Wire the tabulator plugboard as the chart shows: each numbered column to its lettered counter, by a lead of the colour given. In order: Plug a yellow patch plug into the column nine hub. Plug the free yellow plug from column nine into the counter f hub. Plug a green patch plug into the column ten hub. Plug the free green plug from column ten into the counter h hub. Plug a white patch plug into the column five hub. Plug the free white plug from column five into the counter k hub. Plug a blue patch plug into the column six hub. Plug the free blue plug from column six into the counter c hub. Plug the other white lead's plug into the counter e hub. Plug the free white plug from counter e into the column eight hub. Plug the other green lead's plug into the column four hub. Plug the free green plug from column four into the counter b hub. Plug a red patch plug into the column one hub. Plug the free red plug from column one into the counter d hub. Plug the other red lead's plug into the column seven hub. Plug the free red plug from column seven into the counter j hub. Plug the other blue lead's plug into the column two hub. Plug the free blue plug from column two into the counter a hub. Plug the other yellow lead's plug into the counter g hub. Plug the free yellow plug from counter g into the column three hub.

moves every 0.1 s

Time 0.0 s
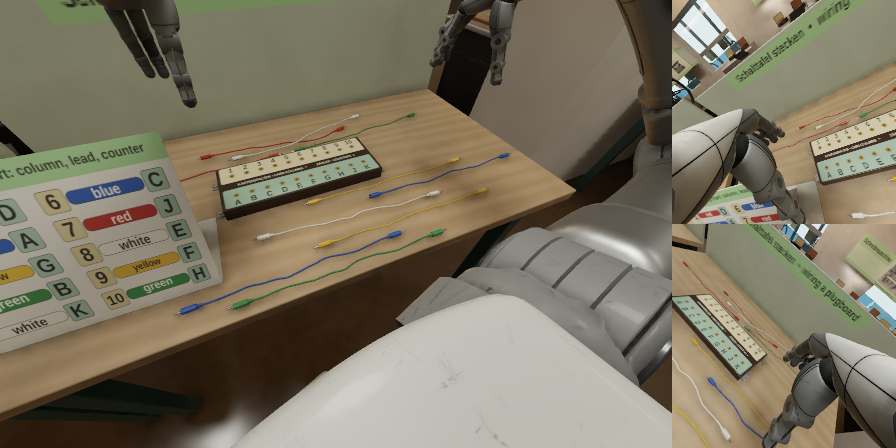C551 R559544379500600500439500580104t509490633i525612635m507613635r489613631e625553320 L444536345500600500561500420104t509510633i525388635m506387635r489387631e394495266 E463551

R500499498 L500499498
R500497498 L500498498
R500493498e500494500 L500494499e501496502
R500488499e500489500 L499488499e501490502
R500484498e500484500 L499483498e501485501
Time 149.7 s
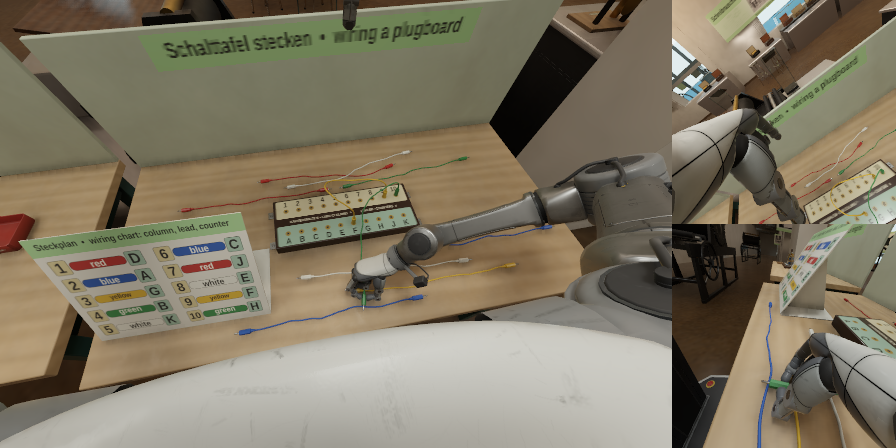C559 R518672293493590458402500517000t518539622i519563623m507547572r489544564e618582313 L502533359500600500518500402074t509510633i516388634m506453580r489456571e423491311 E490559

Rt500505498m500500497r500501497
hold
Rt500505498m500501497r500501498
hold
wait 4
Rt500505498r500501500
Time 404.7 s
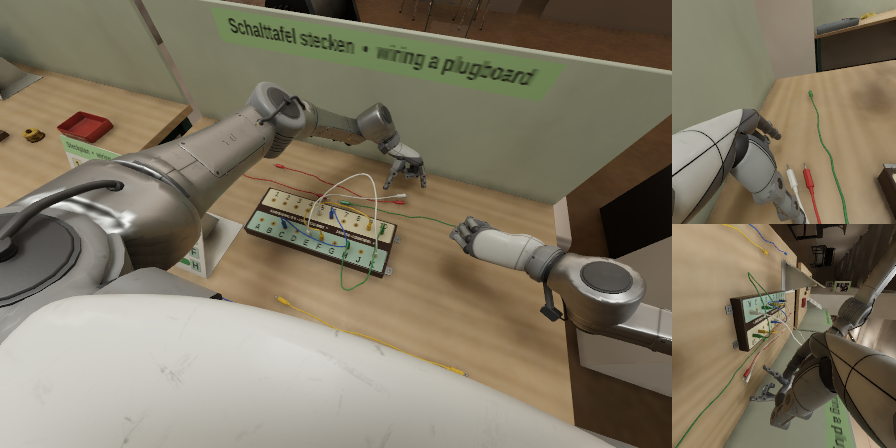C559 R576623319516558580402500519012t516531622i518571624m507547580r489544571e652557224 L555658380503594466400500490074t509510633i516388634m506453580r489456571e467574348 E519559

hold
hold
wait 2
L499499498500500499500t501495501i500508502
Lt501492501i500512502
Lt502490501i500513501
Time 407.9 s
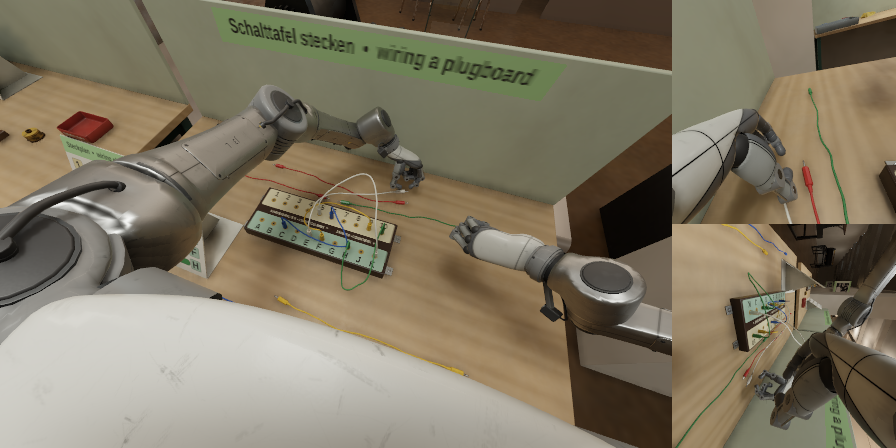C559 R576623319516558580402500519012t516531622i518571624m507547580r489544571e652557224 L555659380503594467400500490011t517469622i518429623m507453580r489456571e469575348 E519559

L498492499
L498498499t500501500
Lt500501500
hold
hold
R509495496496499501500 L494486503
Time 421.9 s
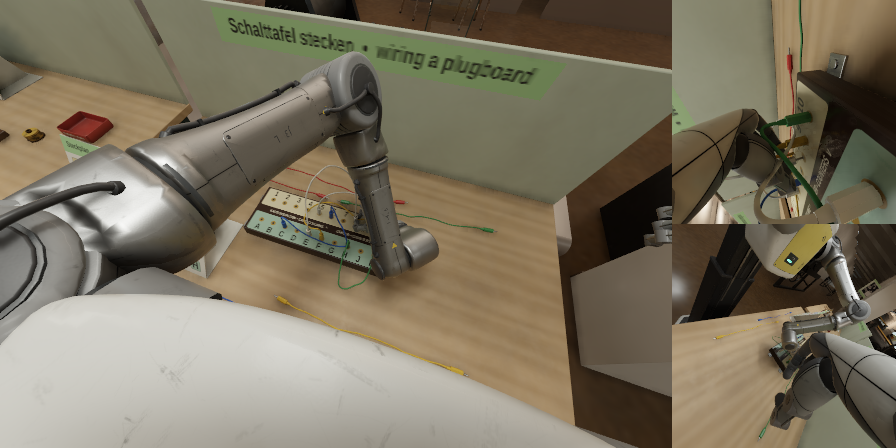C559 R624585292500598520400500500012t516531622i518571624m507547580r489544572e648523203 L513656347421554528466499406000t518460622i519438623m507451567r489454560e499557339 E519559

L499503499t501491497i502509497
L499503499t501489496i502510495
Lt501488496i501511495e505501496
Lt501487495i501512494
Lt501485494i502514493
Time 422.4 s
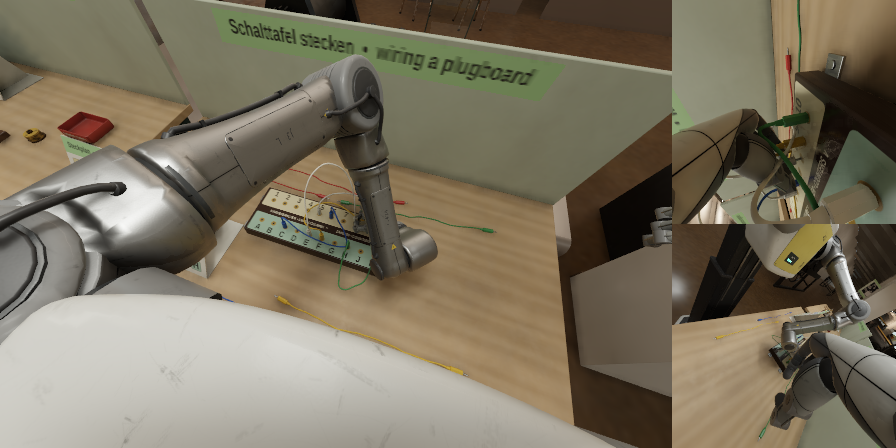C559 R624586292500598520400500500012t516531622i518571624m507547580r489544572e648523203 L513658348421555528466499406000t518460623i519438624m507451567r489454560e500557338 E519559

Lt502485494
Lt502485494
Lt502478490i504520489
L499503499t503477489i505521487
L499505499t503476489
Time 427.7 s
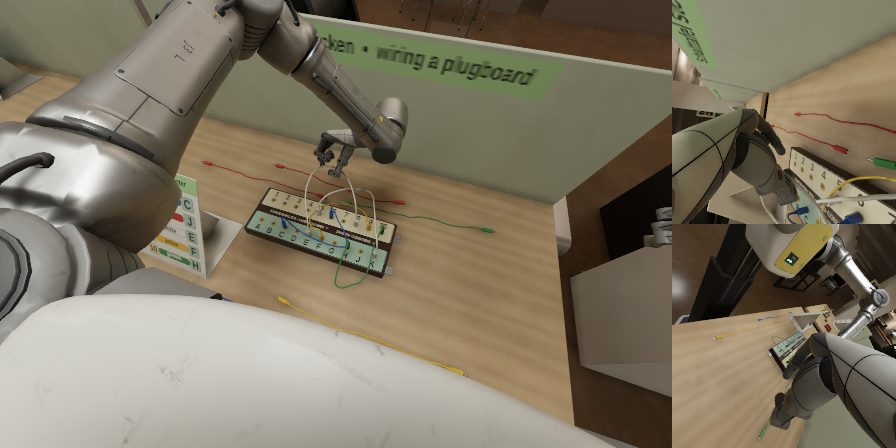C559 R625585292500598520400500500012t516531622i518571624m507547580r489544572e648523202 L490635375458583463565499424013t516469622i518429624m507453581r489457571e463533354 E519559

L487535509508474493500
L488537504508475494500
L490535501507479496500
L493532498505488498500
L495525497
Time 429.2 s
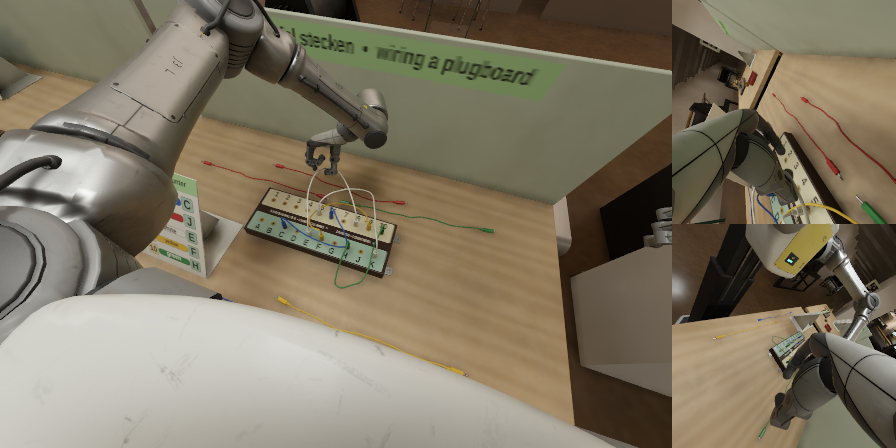C559 R625585292500598520400500500012t516531622i518571624m507547580r489544572e648523202 L487638380482591462590500456013t516469622i518429624m507453581r489457571e456539355 E519559

L498453500500496500500
L497493499499495500500e504498500
L497536499499495501500
L498555499499496501500
L498553497500497500500
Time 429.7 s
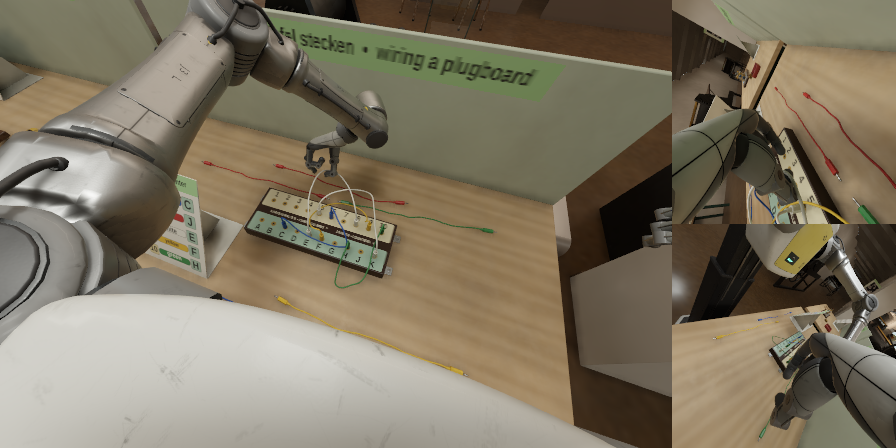C559 R625586292500598520400500500012t516531622i518571624m507547580r489544572e648523202 L487646379484590460593500463013t516470622i518429624m507453581r489457571e457542355 E519559

L497542495
L496531493
L496517495
L498506497
hold
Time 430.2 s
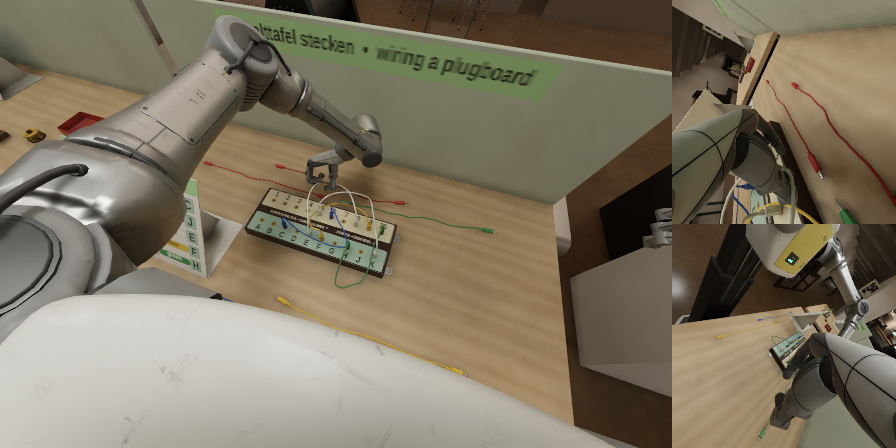C559 R625586292500598520400500500012t516531622i518571624m507547580r489544572e648523202 L486658378485591460593500464013t516470622i518429624m507453581r489457571e459553355 E519559

hold
L498507497t500498500i500502500
L497514494t501495500i500505500e505510498
L497517494i500505500e506511497
L497517495t501495500i501505500
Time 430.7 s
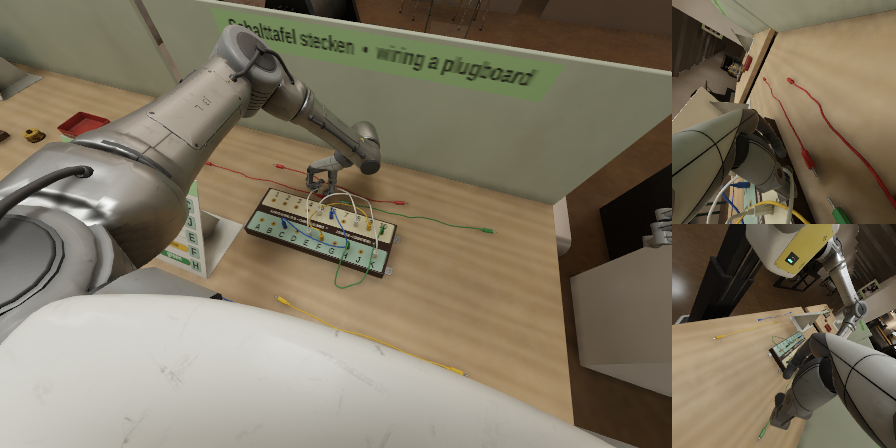C559 R625586292500598520400500500012t516531622i518571624m507547580r489544572e648523202 L485663376485591460593500464006t517465622i518433624m507453580r489457571e460556354 E519559

L497518496t500495499i501505498m500500499
L498517496t500499500i500501500m500500499
L498513498t500497499i500503499
L499508500t500500501i500500501m500500501
L501503505
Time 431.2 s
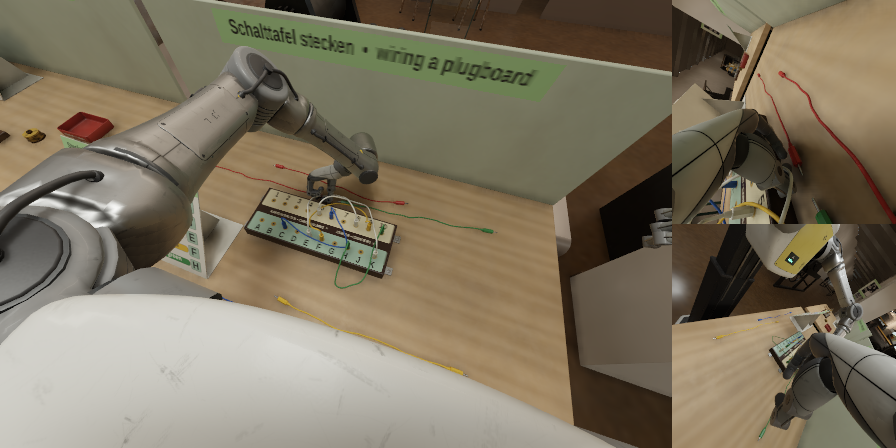C559 R625586292500598520400500500012t516531622i518571624m507547580r489544572e648523202 L485671376485591460593500464001t518462622i519437624m507453580r489457571e461562353 E519559

L504500511
L505499514
L504500514
L504500514t500500499
L504498514i499500500
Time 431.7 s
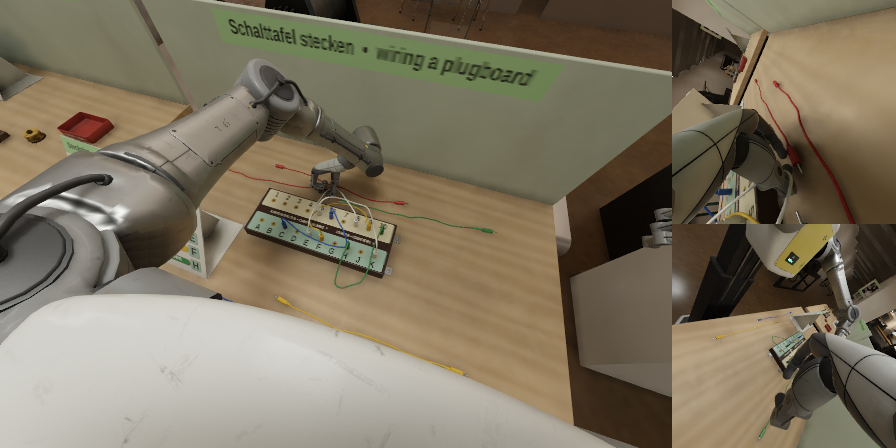C559 R625586292500598520400500500012t516531622i518571624m507547580r489544572e648523202 L488671383485590460593500464002t517463622i519436624m507453580r489457571e465566351 E519559

L502494507
L498489499t500501500i500498500
L496482496t499505500i499495500
L497477495t499508500i499493500e496480506
L498476496t499508500
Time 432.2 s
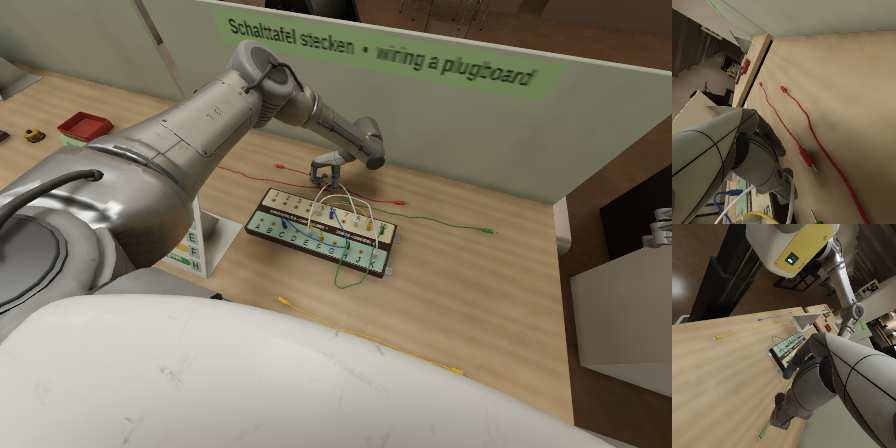C559 R624585292500598520400500500012t516531622i518571624m507547580r489544572e649523202 L488663383485591461593500464012t516469622i518430624m507453581r489457571e464560353 E519559

L499478498t499504500
L499486499t500501500
Lt500499500
Lt500498500
hold
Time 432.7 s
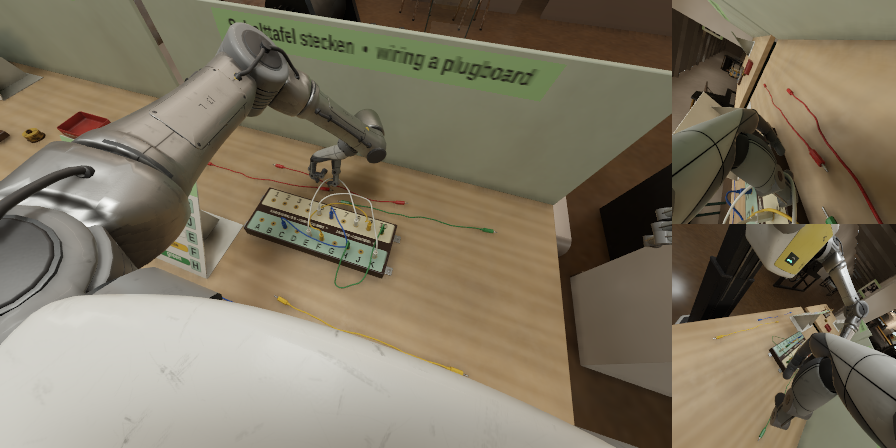C559 R625585292500598520400500500012t516531622i518571624m507547580r489544572e648523202 L488658383485591461593500464014t516471622i518429624m507453581r489457571e462555354 E519559

L499496500
L499484503
L498471506
L494459509
L491453508501501499500e488466504
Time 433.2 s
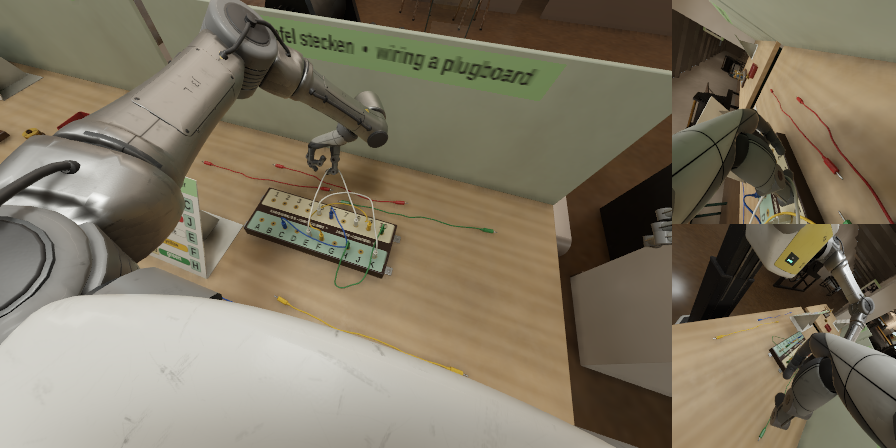C559 R624586292500598520400500500012t516531622i518571624m507547580r489544572e648523202 L487645386485591461593500464014t516470622i518429624m507453581r489457571e459548355 E519559

L500453502506509497500e487459502
L514459495511517495500e490458499
L533470488513520493500e503467497
L549481483512519491500
L557489481510518491500t501497499
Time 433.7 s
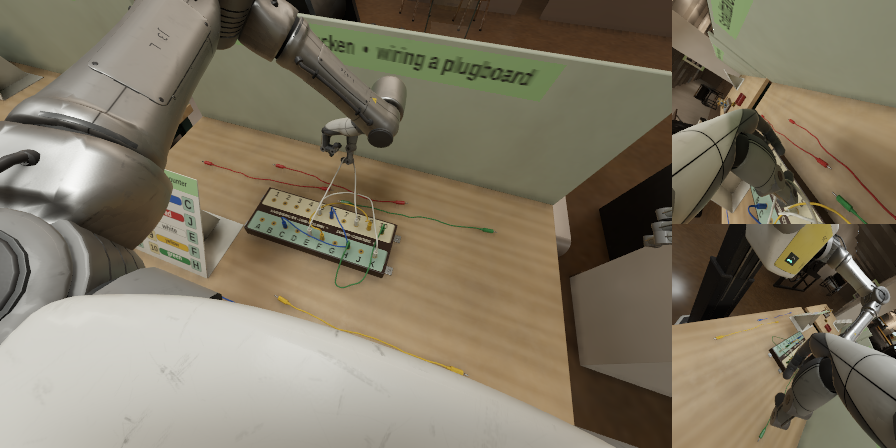C559 R625585292500598520400500500012t516531622i518571624m507547580r489544572e649523202 L503629382487598485578500437015t516471623i518429624m507453581r489457571e457529355 E519559

L559494480509516492500
L559496480507514492500e532500494
L559497480507514491500t500498499e533502493
L561497480506514491500e533505492
L563497481506514490500e534508491
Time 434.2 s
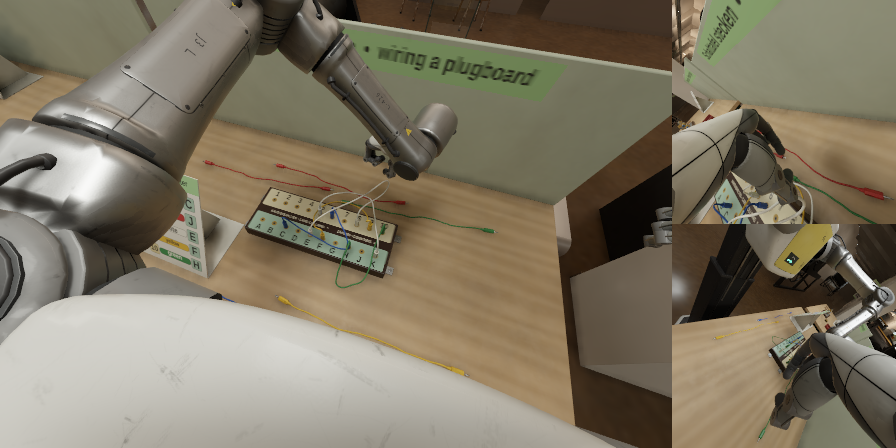C559 R625585292500598520400500500012t516531622i518571624m507547580r489544572e649523202 L534629372499600500557501418012t516469622i518429624m507453581r489457571e474529352 E519559

L564499482505514489500e531510491
L558506479505515489500t500501500e529515491
L554508479505516488500e526516491
L553510479505517487500e524520491
L552514480504518486500e520524492
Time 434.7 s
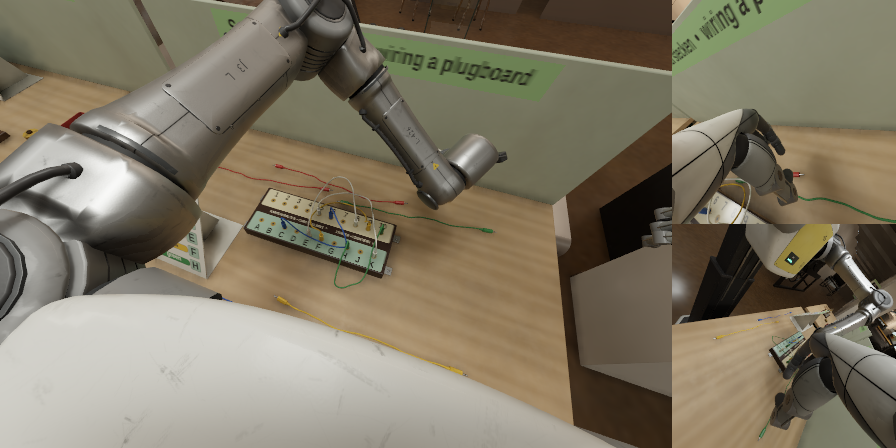C559 R624586292500598520400500500012t516531622i518571624m507547580r489544572e648523202 L565633362519598507531500405013t516470622i518429624m507453581r489457571e487536347 E519559

L553518480503519485500e513539495
L553522480502519485500e502561497
L551526481502520484500e491578496
L548529483501520483500e490579490
L545532484500520483500
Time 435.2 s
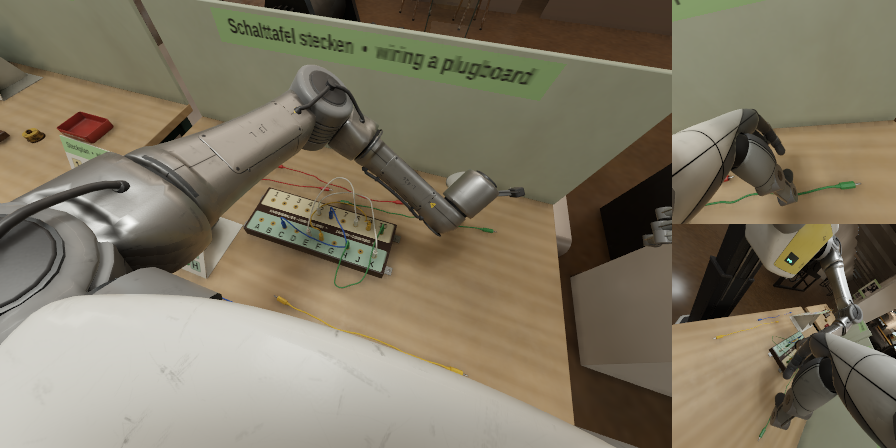C559 R624585292500598520400500500012t516531622i518571624m507547580r489544572e648523202 L594645352544590497496499400013t516470622i518429624m507453581r489457571e488564343 E519559

L542532485500518484500
L537531487499516486500
L527528490499510491500e512533477
L518524492e515524478
L509514495500501497500e510515485
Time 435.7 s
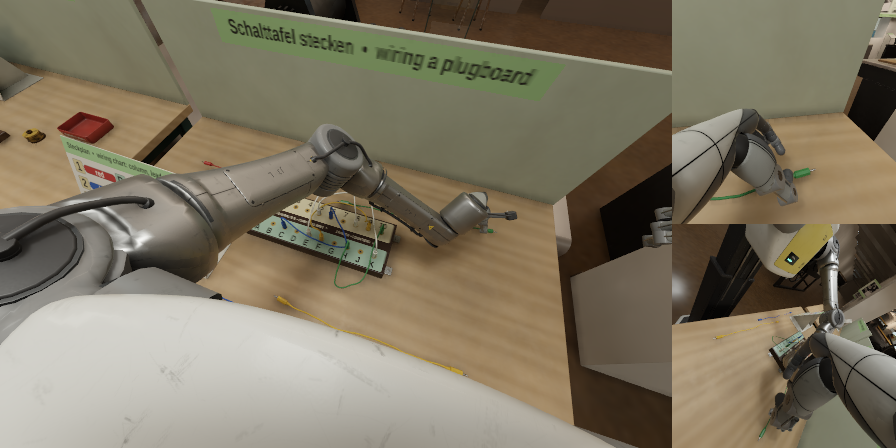C559 R624586292500598520400500500012t516531622i518571624m507547580r489544572e648523202 L610660347555582487477500403013t516470622i518429624m507453581r489457571e494583333 E519559

L502504497e504508493
hold
hold
L499499499500500500500
hold
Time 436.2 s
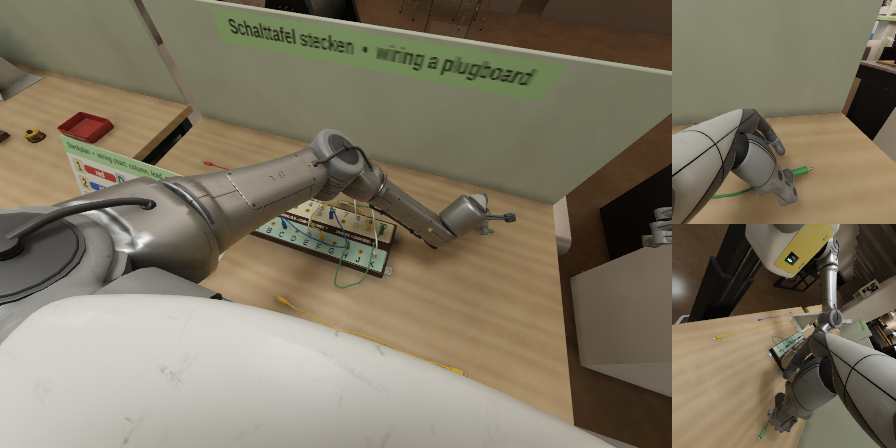C559 R624586292500598520400500500012t516531622i518571624m507547580r489544572e648523202 L610660347556582487477500403013t516470622i518429624m507453581r489457571e494585331 E519559

L502502499
L507507499
L511511498500501500500e513517481
L511513498e512520478
L508514498
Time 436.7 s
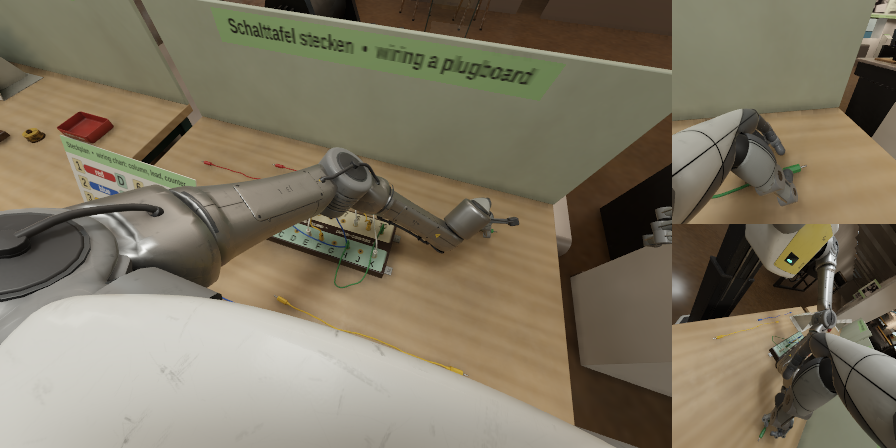C559 R624585292500598520400500500012t516531622i518571624m507547580r489544572e648523202 L615665347556582486476499403013t516470622i518429624m507453581r489457571e498590325 E519559

L505515499501500500500
L503514499
L501510498
L500505499
hold
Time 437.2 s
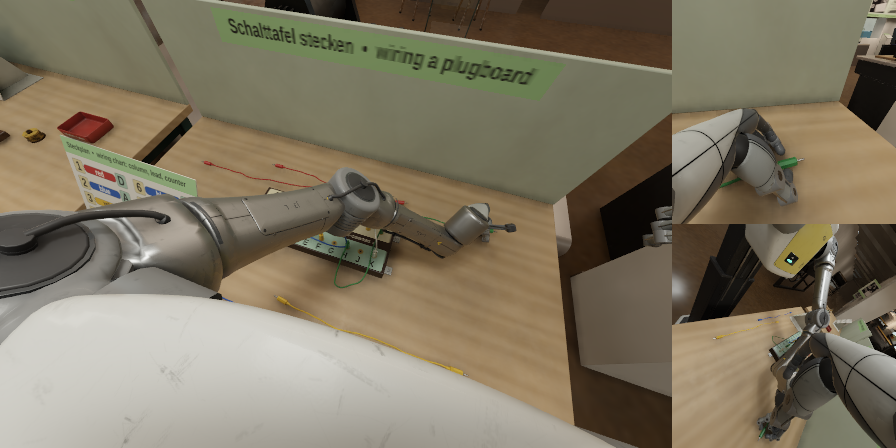C559 R624585292500598520400500500012t516531622i518571624m507547580r489544572e648523202 L617671347555582486476500403013t516470622i518429624m507453581r489457571e502595318 E519559

L498499499
Li500502500
Lt501496501i501506500
hold
Lt501496500i501506499
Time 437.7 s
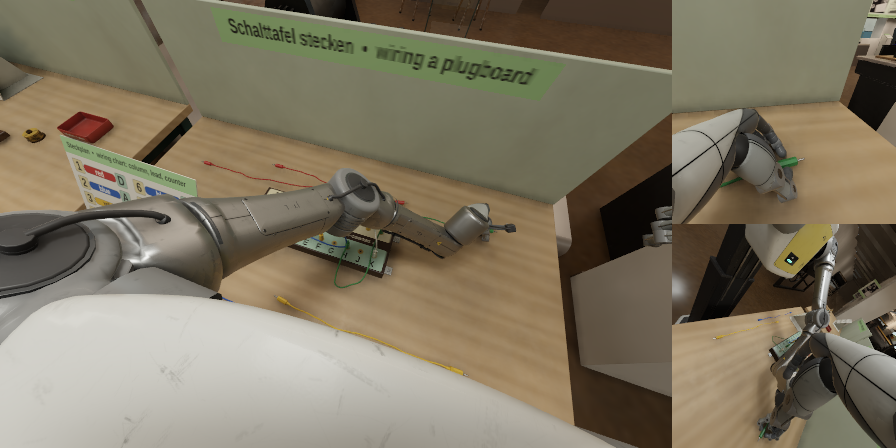C559 R624585292500598520400500500012t516531622i518571624m507547580r489544572e648523202 L617671347555582486476500403007t517466623i519434624m507453581r489457571e502596318 E519559

Lt501495500i501506500
Lt501495500i500505500
Lt501495500i500505500
Lt500498499i500503498
Lt500493497i501508495m500500497r500500498
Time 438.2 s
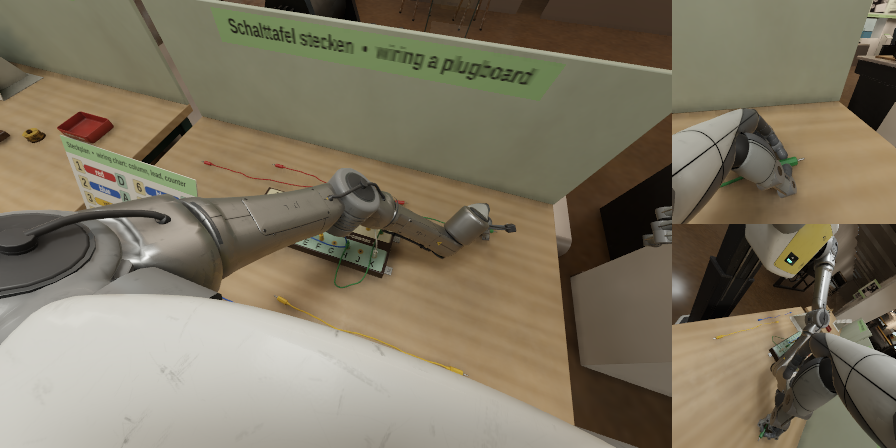C559 R624585292500598520400500500012t516531622i518571624m507547580r489544572e648523202 L617671347555582486476500403001t517462622i519438624m507453580r489457571e502595318 E519559

Lt501488495i503512493r500500497
Lt501487495i503513493m500500496r500500497
Lt501487495i502512494m500500497r500500497
Lt501487495m500500497r500500497
Lt501487495m500500497r500500497
